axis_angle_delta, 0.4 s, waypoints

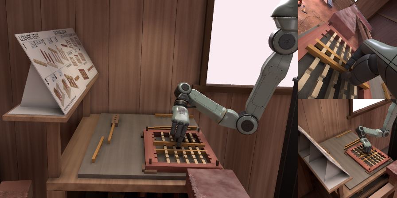R 521 33 65, 18 17 -97, 9 98 19, 0, tips 19 42 149, 21 69 151, 8 53 85, -13 48 76. Base. Camera 764 1267 592, -8 -96 -26, -100 7 5

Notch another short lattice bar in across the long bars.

position: 0.0 -0.1 -0.2; rotation: -0.06 1.00 0.00 2.2; gripper: 0.0; thumb: 0.0 0.3 -0.1; index: 0.0 -0.3 -0.1; middle: 0.0 0.0 0.0; ring: 0.0 0.0 0.0
base: 0.0 0.0 0.0
